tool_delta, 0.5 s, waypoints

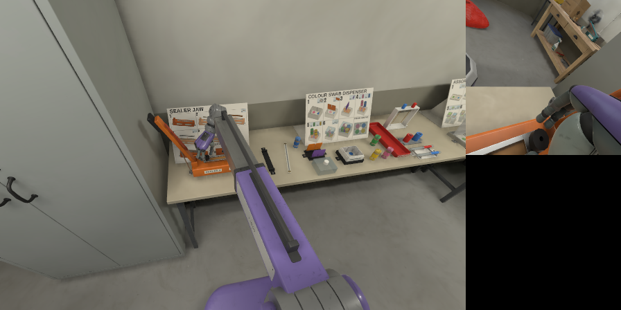R -130 754 688, -1 100 -1, -63 -1 -78, 40, tips 13 19 122, 24 73 123, 6 75 123, -8 31 77, -18 32 69. Base. Head -10 47. Camera 867, 0 73 68, 100 0 0

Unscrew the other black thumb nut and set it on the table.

R492496500502500512491t502506499i500500500m500498500r500500500l500501502 B500500500
